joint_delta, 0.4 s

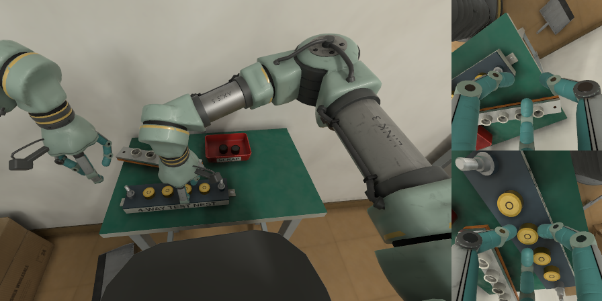R joints 102 4 -103 109 -119 92 136, 412 55 54, 15 0 -99, -51 86 -8, 33, tips 0 -24 146, 21 13 146, -21 13 146. L joints 92 52 -78 114 -129 127 105, 442 261 127, 0 0 -100, 5 100 0, 39, tips 0 28 147, 24 -14 147, -23 -13 146. Torso joints 246. Base. Camera 106 -9 503, 69 -10 -72, -14 -99 0

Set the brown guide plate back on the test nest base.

R516501513496516515500502t500498501i501500500m499500500 L500500500500500500500499t500500500i499500500m500500500 B500500500
